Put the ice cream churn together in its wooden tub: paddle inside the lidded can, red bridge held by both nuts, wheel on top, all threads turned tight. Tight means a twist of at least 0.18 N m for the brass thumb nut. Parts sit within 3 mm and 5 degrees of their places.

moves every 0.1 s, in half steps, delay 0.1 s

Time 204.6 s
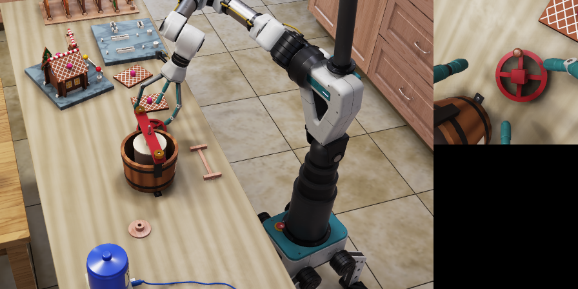C542 R468830653463592490588538530114t500437699i555532699m445532700e512765748

R490546501509500477500
R493534500503500488500
R497518501
hold
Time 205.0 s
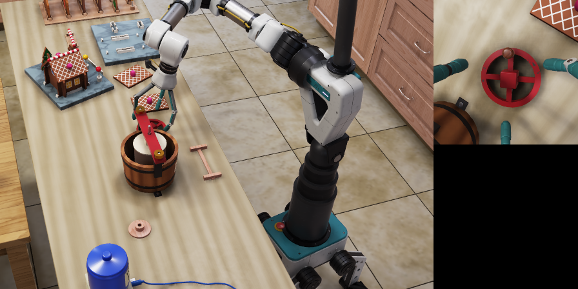C542 R467839654476597494592524532114t500437699i555532699m445532700e508765744

hold
hold
R501502498502500497500
R499508497503500490500
R495514497505500484500
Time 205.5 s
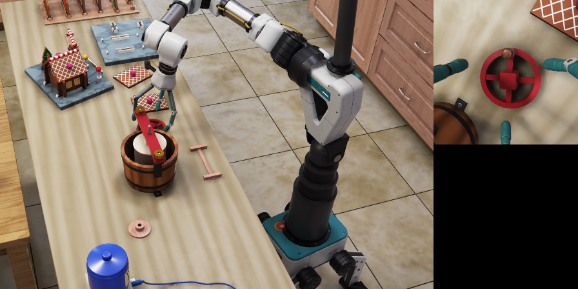C542 R466840654477597494592523532114t500437699i555532699m445532700e508765744

R493516496506500478500
R493518496506500474500
R495520497506500474500
R497524498505500480500
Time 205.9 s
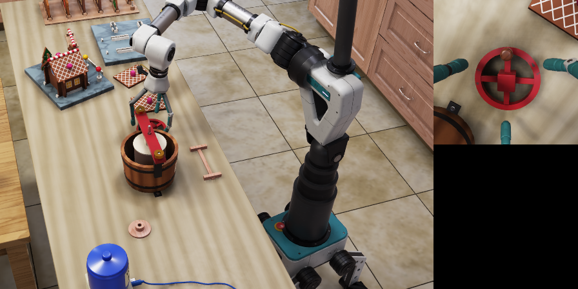C542 R466843654491600498594509533114t500437699i555532699m445532700e504765739

R498526499504500486500e489500484
R501528498
R501526498
hold
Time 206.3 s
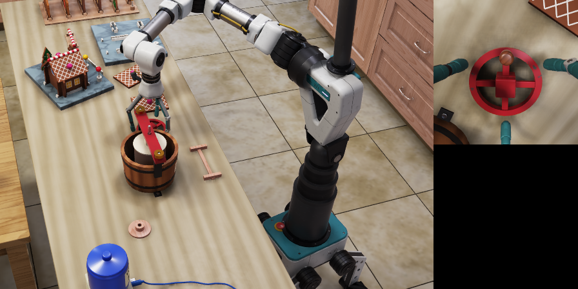C542 R466848654500600500595500533114t500437699i555532699m445532700e502764735

R504506500
hold
hold
hold
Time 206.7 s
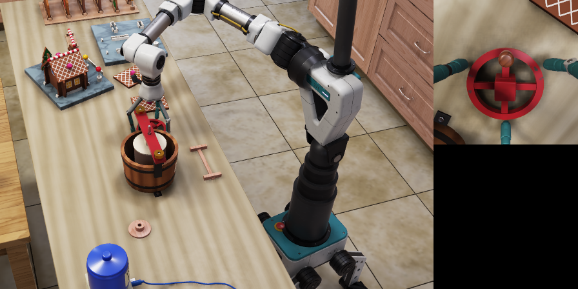C542 R466850654500600500595500533114t500437699i555532699m445532700e501765735

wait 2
Rt500506500i495497500m505497500
Rt500512500i490494500m510494500
Rt500513500i489494500m510494500
Rt500501500i499499500m501500500
Rt500513499i483490499m517489499
Rt500528496i465479494m536479494
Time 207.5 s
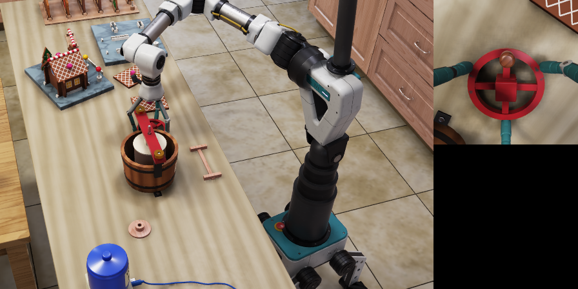C542 R466850654500600500595500533099t500445699i548528699m452528700e501765735

Rt500539493i452472488m548471488
hold
hold
Rt500536494i453471488m548470488
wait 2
R504482498
R506464497
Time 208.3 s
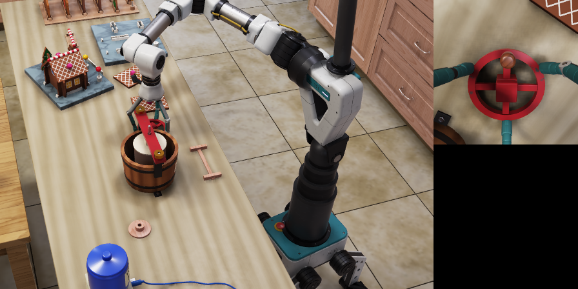C542 R466850654500600500595500533097t500447698i547528699m452529699e501765735

R518436492500504500500
R530414488500508500500i453472488m547469488
R542396480500514500500
R547386472500520500500e504458486
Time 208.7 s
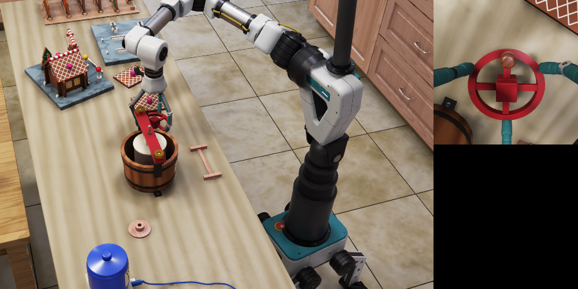C542 R469840653500600500596500530097t500447698i547528699m452529700e502763735

R548386466502524501500e502450480
R545386459502526501500e498448471
R539388449500524500500e496446463
R532388442500524500500
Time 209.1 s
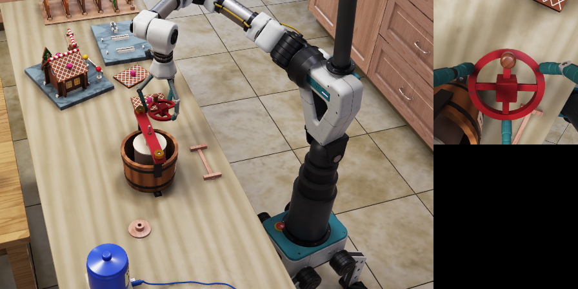C542 R476820647499600500599501516097t500447698i547529699m452529699e502755732

R519392432500526500500
R508398423500526500500
R491412413500526500500
R476426407500524500500
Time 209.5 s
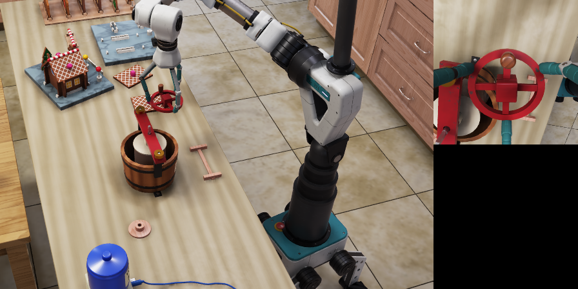C542 R479802634499600500600501500097t500447698i547529699m452529699e501744721

R468450405500520500500e487462404
R468470412500514500500e487474411
R479488430e491484432
R490496450
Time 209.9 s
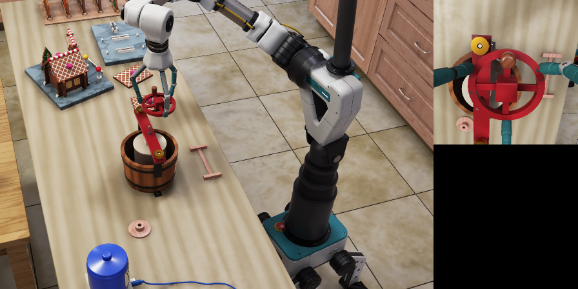C542 R473794618500600501599500488097t500447698i547529699m452529699e499736704

R497500473499502502500
hold
hold
hold
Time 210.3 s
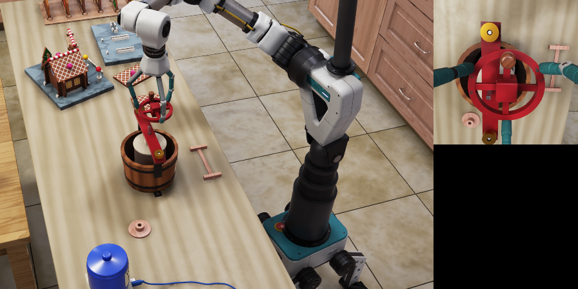C542 R472794613500600501599500487097t500447698i547529699m452529700e498735697

hold
hold
R499496486t500540493i448469485m552466485
R494498471498500499500t500541493i447468485m553465484
R488500453t500542492i447468484
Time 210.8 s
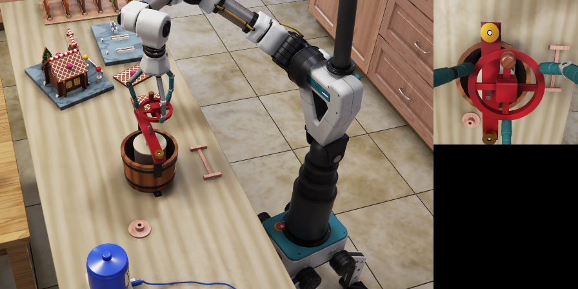C542 R472794613500600500599500487097t500447698i547529699m452529699e498735697

R486504450
R489506456
R493510468
R497512482
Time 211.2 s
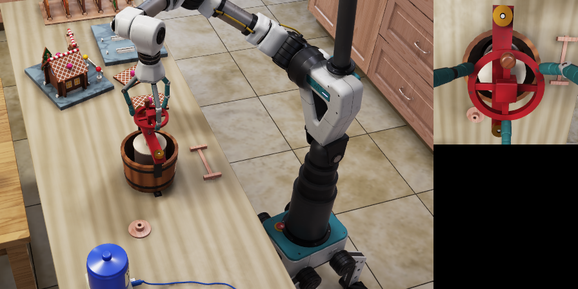C542 R469796605501600500599499487097t500447698i546529699m452529699e496735689

R501512491
R501512498
R502512501
R503514502500502500500
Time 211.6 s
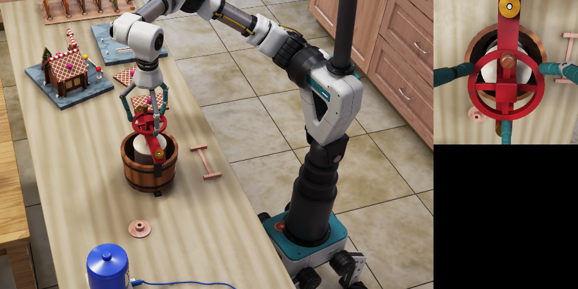C542 R468798603500600500599500487097t500447698i546529699m452529699e496736687

R502518501
R502516501500502500500
hold
hold
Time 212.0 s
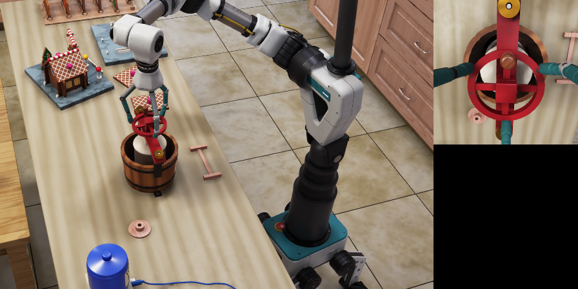C542 R468800603500600499599500486097t500447698i546529699m452529699e495737688

hold
R503512499i448467485m555466484
R503520499
R502524501
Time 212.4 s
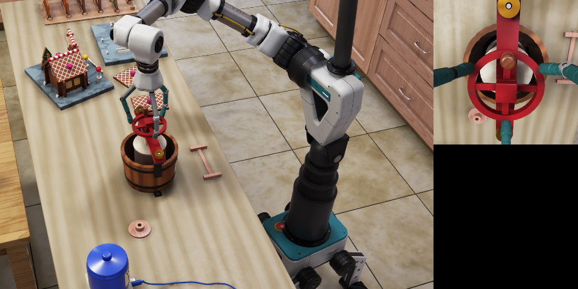C542 R468801603500600499599500486097t500447698i546529699m452529699e495738688

R502524501
R502518501
hold
hold
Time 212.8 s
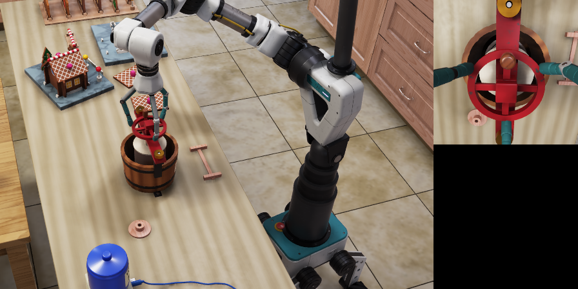C542 R468803603500600499599500486097t500447698i546528699m452529699e495739688

hold
R502510501t500521498i472483496m529482496
R503506499t500499500i500500501m500500501
R503502499i501500500m499500500
R505500499t500499500i501501500m499501500
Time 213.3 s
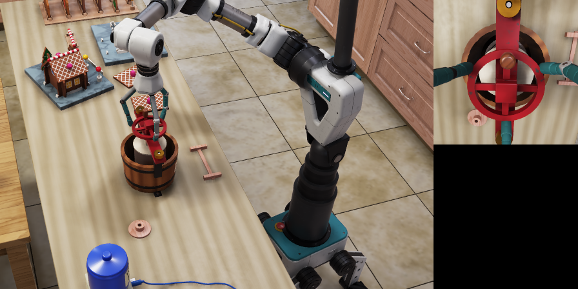C542 R468803603500600499599500486100t500445698i548529700m451530700e495739688

Rt500499500i501501500m499501500
Rt500498500i502501500m499501500
R504496500t500491501i507503500m493503500
R503496499
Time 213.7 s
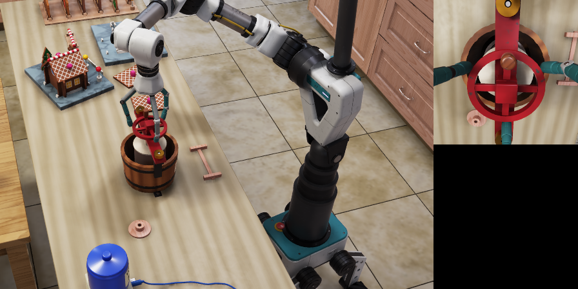C542 R468804603500600500599500486105t500443698i550531699m449531700e495739688

Rm496501500
R503494499t500499500m500499500
R503482499i501500500
R504462500t500498500i502500500m499500500
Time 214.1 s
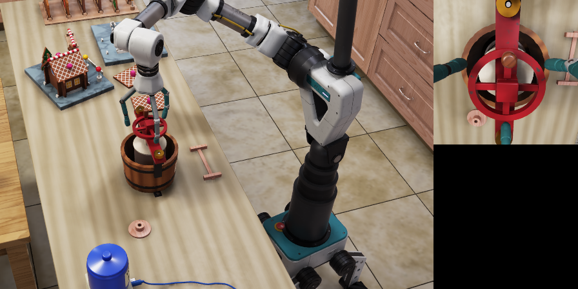C542 R468803603500600500599500486117t500435699i556533699m443533700e495739688

R506434501499500502500
R511412504497500505500
R528408516490500517500e528458542
R547416530482500527500
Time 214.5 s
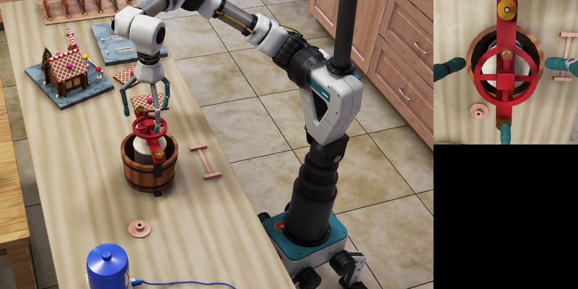C542 R469792603499600498599501486120t500433699i557533699m443533700e496735688

R567432544477500535500
R574446551474500536500
R573462550478500533500
R569470545481500528500
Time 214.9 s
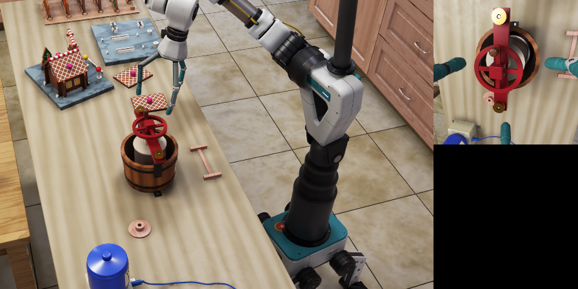C542 R478780610478596484597520485120t500433699i557533699m443533700e503729705

R558478536486500520500
R545484526491500511500
R526492515
R513496505
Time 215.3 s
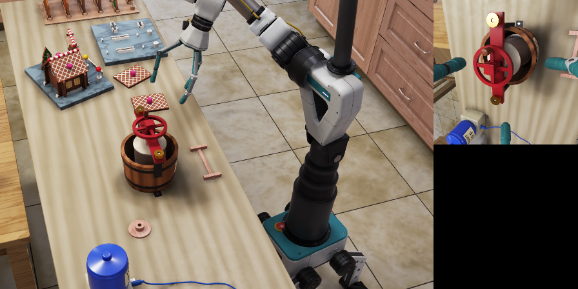C542 R487776616467591476594530482120t500433699i557533699m443533700e508730719

hold
hold
hold
hold
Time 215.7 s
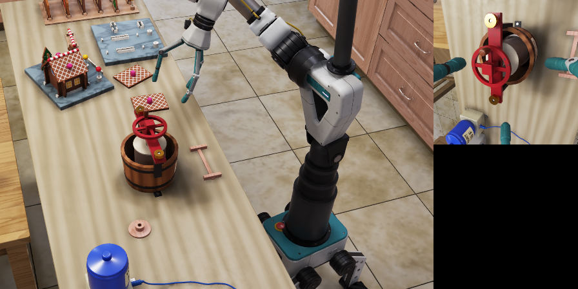C542 R487776617467591476594530482120t500433699i557533699m443533700e509730720

hold
hold
hold
hold
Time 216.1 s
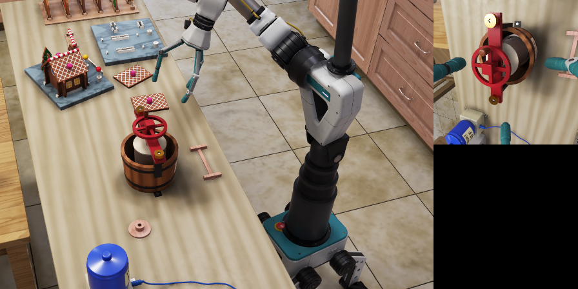C542 R487776617467591477594529482120t500433699i557533699m443533700e509730719

done
